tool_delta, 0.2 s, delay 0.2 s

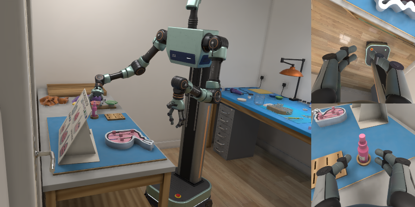R -379 589 1855, 4 54 -84, -100 0 -5, 56, tips 0 -37 146, 12 36 147, -12 36 147. L 154 544 1456, 0 100 0, -68 0 73, 30, tips 0 24 146, 12 -23 147, -12 -23 147. Base. Camera 691, 2 29 96, 100 -8 0

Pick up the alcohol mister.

R491501539499499500486t500508500i500493500m500491500 L500500500500500500499t500501500i500500500m500500500 B500500500
